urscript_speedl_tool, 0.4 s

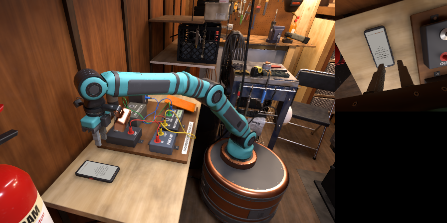R -241 455 559, -2 100 3, 26 -2 97, 28. Camera 596, 1 51 86, 100 -2 0

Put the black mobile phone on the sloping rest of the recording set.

speedl(in_tool([0.094, -0.067, 0.085, 0.03, -0.01, -0.04]), a=5)
rq_move(190)
